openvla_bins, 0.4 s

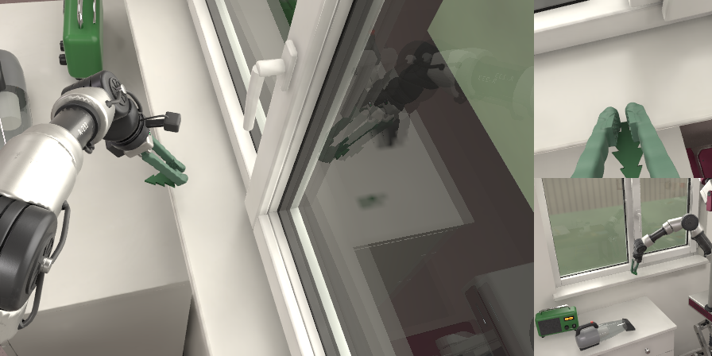R -166 -10 1077, 33 39 86, 27 83 -49, 6. Camera 1174, 16 -54 -83

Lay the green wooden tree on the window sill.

173 128 154 128 128 128 16
